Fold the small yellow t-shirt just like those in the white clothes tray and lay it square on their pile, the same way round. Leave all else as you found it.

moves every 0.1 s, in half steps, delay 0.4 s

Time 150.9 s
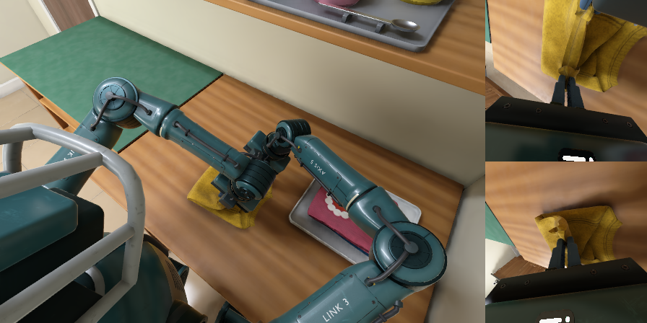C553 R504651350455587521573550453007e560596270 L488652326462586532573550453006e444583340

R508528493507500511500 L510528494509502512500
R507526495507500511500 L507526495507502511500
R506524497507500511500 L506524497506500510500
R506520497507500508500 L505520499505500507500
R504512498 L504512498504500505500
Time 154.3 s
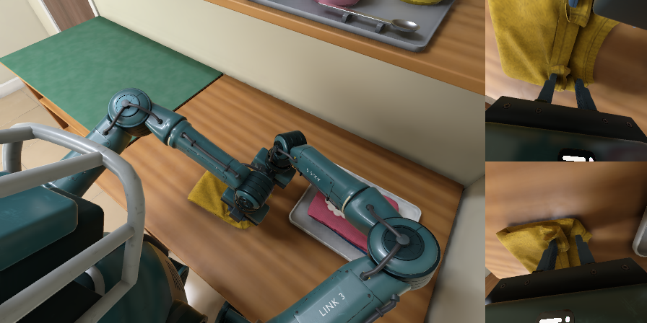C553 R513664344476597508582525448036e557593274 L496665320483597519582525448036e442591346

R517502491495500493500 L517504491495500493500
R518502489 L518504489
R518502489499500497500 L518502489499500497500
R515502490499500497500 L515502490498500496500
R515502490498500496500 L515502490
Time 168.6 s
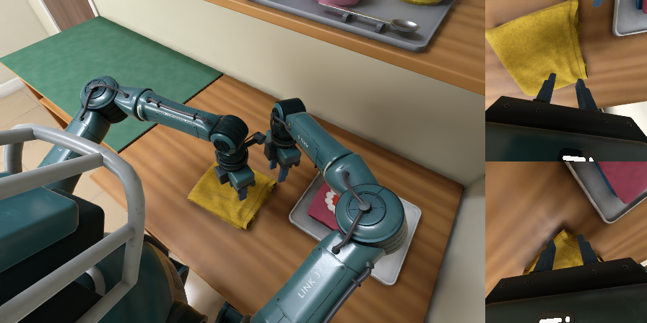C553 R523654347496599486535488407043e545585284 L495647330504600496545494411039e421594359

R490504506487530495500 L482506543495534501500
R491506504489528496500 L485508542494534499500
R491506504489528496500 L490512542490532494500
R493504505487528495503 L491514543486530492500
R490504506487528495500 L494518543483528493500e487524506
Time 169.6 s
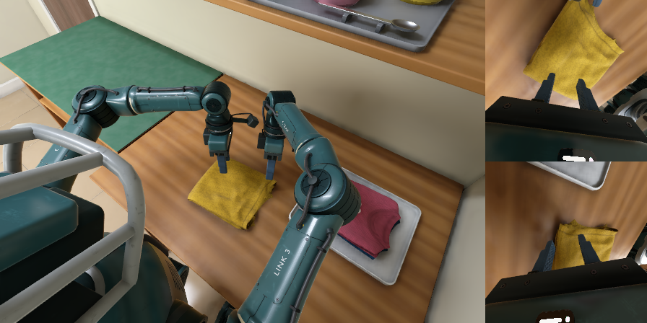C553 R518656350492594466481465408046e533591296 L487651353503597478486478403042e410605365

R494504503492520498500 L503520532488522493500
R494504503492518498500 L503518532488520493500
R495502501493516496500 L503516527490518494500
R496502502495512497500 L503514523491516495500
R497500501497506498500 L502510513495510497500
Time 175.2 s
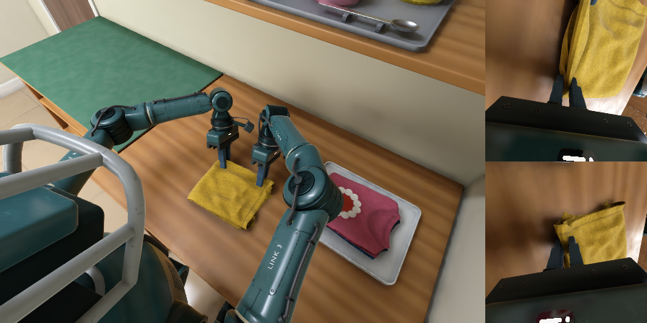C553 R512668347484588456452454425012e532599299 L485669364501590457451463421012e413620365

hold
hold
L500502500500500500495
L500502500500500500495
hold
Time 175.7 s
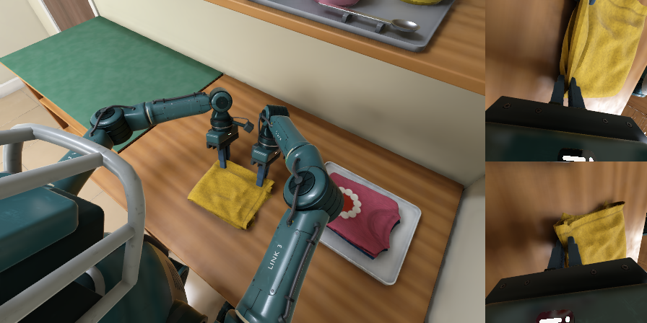C553 R512667347484588456452454425009e532598299 L485669364501590457451463421009e412620365

hold
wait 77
R500494500504500498500 L500494500503500499500
R500486500506500497500 L500486500505500499500
R501480498509498496500 L500480500506500497500
R500476500510498494500 L500476500507500495500
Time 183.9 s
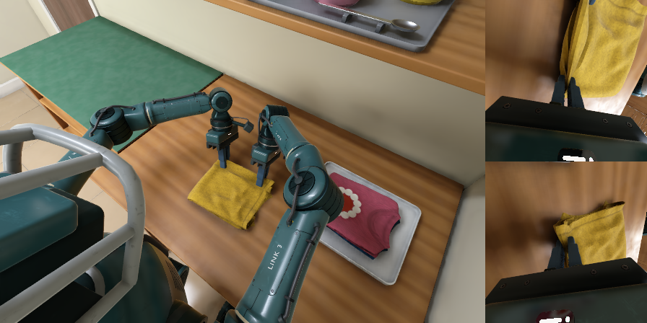C553 R512667347484588456452454425009e532598299 L485669364501590457451463421007e412620365

R500474500511500493500 L500474500507500495500
R500472500511500493500 L500472500508500493500
R500472500511500493500 L500472500510500494500
R499472502512500491500 L500472500510500494500
R500472500515500490500 L500472500511500493500e485480503
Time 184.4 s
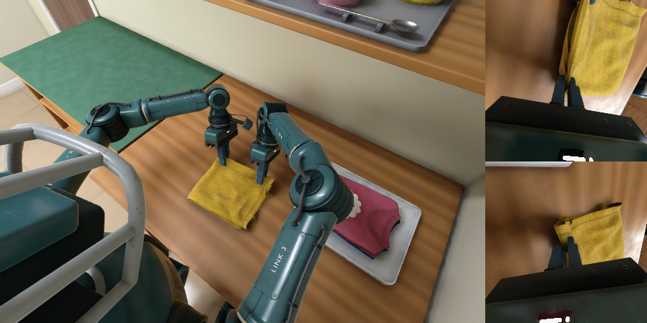C553 R512662347489592464451463421008e534591296 L485663364504593462450469419007e410617365

R500470500517500491500 L500470500514500492500e478474501
R500472500518500489500 L500472500515500490500
R500474500518500489500 L500474500514500492500
R500472500517500491500 L500474500514500492500
R500476500515498490500 L500476500514500492500
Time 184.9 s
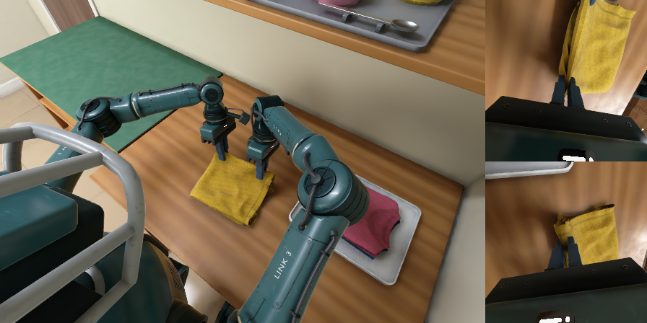C553 R512655347497597476448477418008e535582291 L485656364511596472448482417007e405612366

R500478500514500492500 L500478500512500491500
R500480500514500492500 L500480500511500493500
R500482500513500494500e496470484 L500482500510500494500
R500484500510500494500e495474488 L501486498509500496500
L500492500
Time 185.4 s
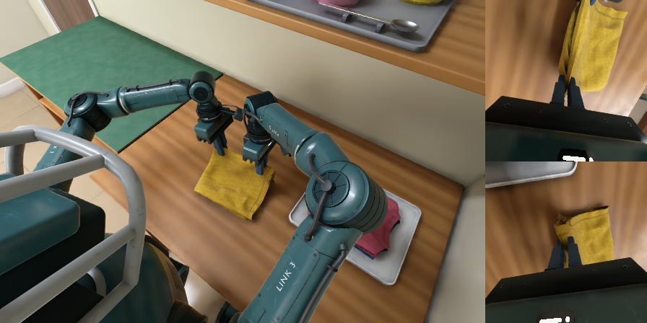C553 R512648347506599490447495415008e535574284 L485649364519597484447496415007e401609366

R500498500501500498500 L500498500
hold
L500500500501500498500
hold
hold
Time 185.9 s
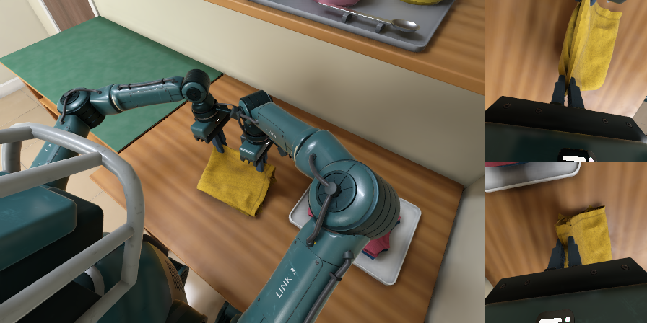C553 R512645347510599497447503415008e535569282 L485646364521597490447503415007e399606366

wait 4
R500492500503500499500 L500492500503500499500
R500484500505500499500 L500482500504500498500
R500476500507500495500 L498474499506500497500
R498472499507500495500 L498472499507500495500
R498468499507500495500 L500468500507500495500
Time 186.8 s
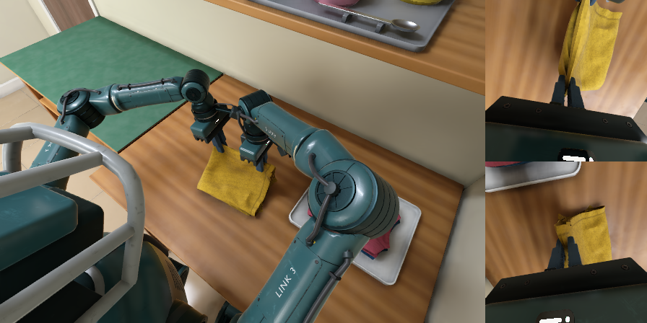C553 R512645347511599497447503415008e534569281 L485646364522597490447504415007e399606366

R500464500508500493500 L501464498507500495500
R502460501510500494500 L503462499510500494500
R502458501510498494500 L502460501511500493500
R505458503511498493500 L502458504511500493500
R506458506511500493500 L504456505511500493500
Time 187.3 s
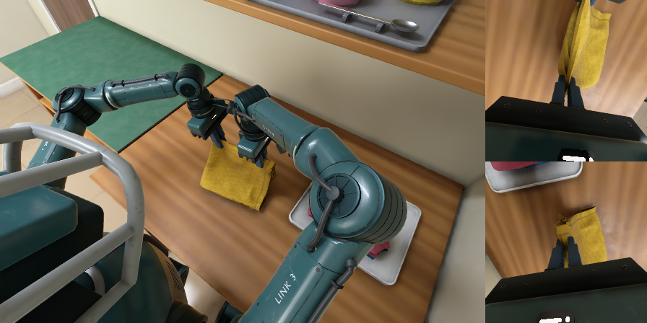C553 R512638347515599504447511416008e533564277 L485639364526597496447510416007e397603366

R507456508513500494500 L506456506513498494500
R508456509514498492500 L509458508514498492500
R510460510514498492500 L510460510514498492500
R511462513511498493500 L510462510514498492500
R511466513511498493500 L510464510511498493500
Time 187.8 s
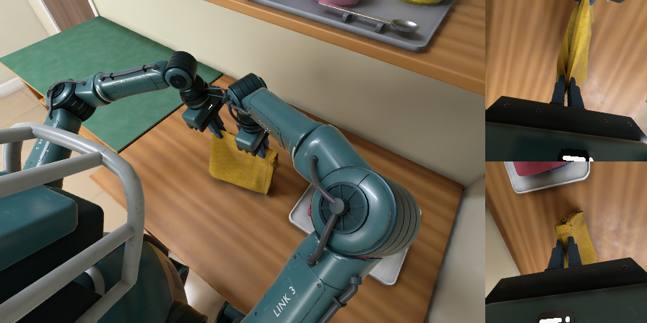C553 R513627348521597514449523417008e532559272 L486628364532595505449522417007e396598365

R512468511511500493500 L510466510510500494500
R510470510510500494500 L510470510510500494500e501480494
R510474510509498496500 L508476509510498494500
R508478509507498495500 L507478508507498495500
R508484507505500496500 L505482507506498497500
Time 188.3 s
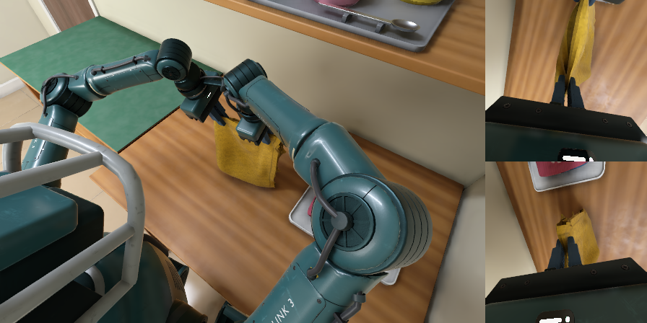C553 R516617351527593525453536419008e530555268 L488618367538591517452535419007e397594364

R504492505
L502498501
R500500500
hold
hold
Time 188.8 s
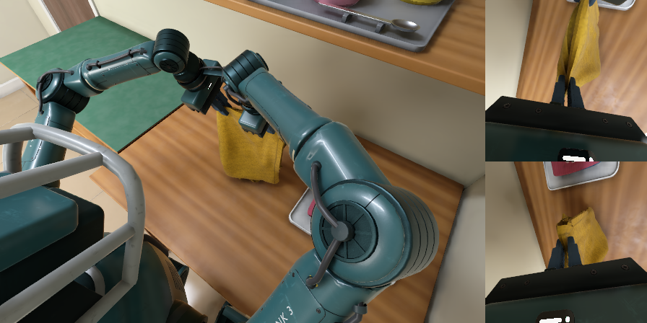C553 R518611353531590531454542422008e530554267 L490612369541588523454542422007e398590363

hold
hold
hold
hold
hold
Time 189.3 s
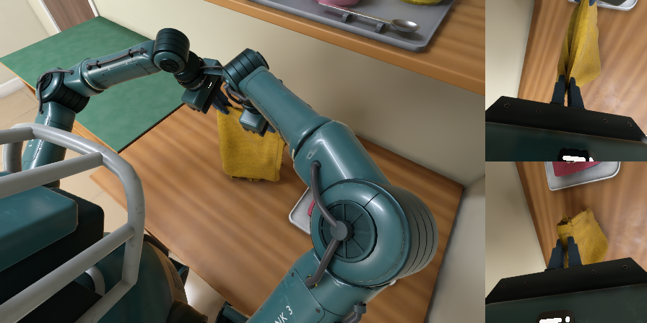C553 R518611353531590531454542422008e530554267 L490612369541588523454542422007e398590363

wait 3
R498494496 L498494496
R497488494499498502500 L495488493497500501500
R495484488496498502500 L494482487
R495480485496498502500 L495480485496500502500
R491476483496498502500 L493476480494498503500
R490472481494498503500 L491472476494498503500
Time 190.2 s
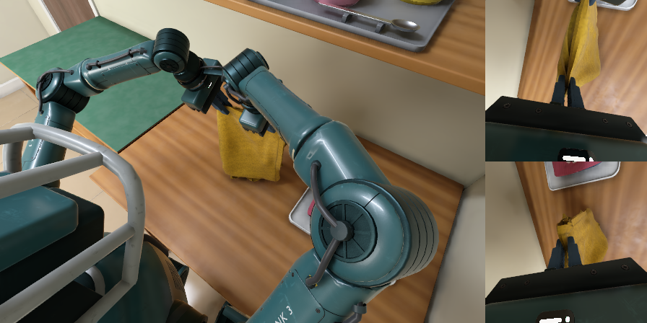C553 R518610353530590531454542422008e530554266 L490611369541588523454542421007e398590363

R490470478493498505500 L487468474494498503500
R490466473493498505500 L486466471494496503500
R489462471491498504500 L486464469491496504500
R488462468491496504500 L485462466491496504500
R485462466490496506500 L482462462490498506500
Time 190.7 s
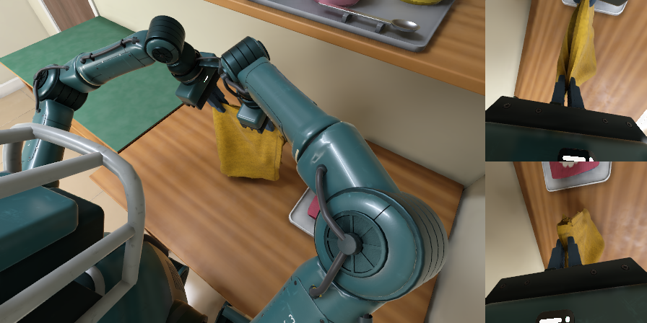C553 R516604348527592527455537419008e530553263 L488605364539590519454537419007e399586361

R484462463490496506500 L483462458490498506500
R482464460490496506500 L481464457490496506500e502472485
R478466458488496505500 L478466453488496505500e497470485
R477468455487496506500 L476470449487496506500e490466481
R477474452487496506500 L474474448487496506500e488466481
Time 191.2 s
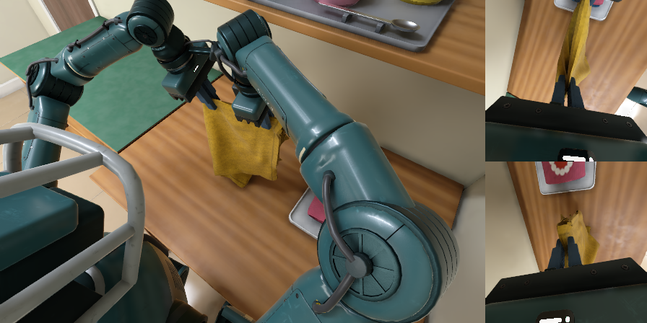C553 R512594340522595520456528415008e530551260 L484595355534593512455528415007e400580358

R478480450485498505500 L474478448487496506500e490476485
R477482448485498505500 L474482446485496505500e494484490
R474486448485496505500 L473488443485496505500
R475490447485496505500 L473490443485496505500
R474494448487496506500 L472494445487498506500
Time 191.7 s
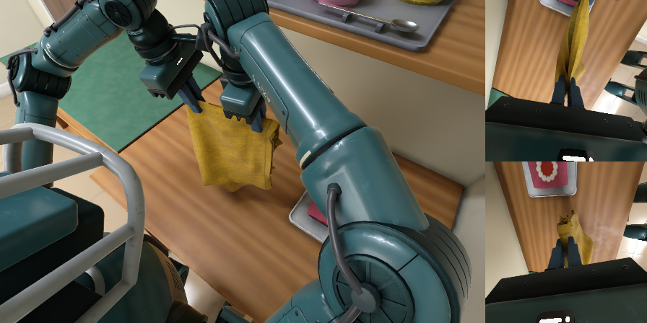C553 R506586328516598510458516411008e529549255 L477587342529596503457516411007e398572354

R474496448488496505500e499492478 L474496446487498506500
R476498449488498505500e497492477 L475498447488496505500
R475500451488498505500 L476498449488496505500
R477500455488498505500 L476500454488498505500
R480500459490496506500 L478502458488498505500e489494496
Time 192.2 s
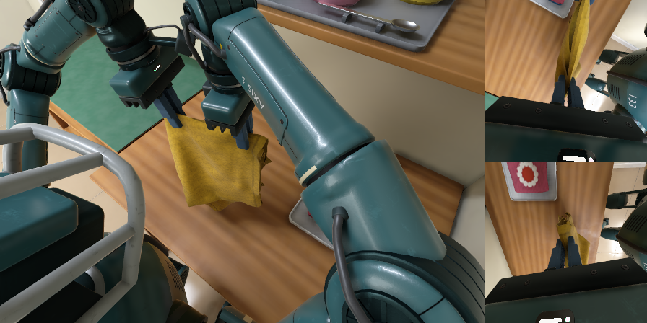C553 R499583314511599499460503408008e529547250 L470584327524597493459503409007e397570353

R480502463491498504500 L481502461491498504500
R482502467492498502500 L484502463493498505500
R486502471494498503500 L486502469494498503500
R489500475494498503500 L487502474495500501500
R490500481 L489500480495500501500
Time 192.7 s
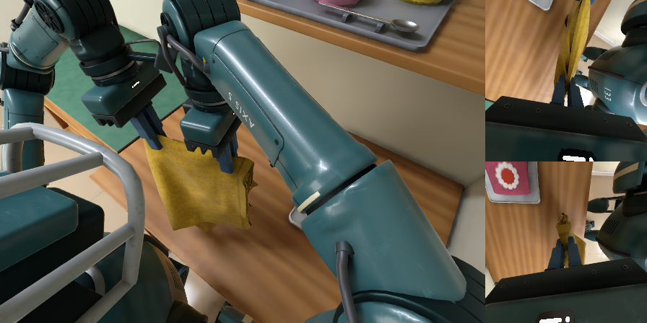C553 R493583302507599490463493407008e529546246 L463584315520597484462492408007e394569352

R492500486496500502500 L492500486495498501500
L496500491
R499500497
L500500500
hold
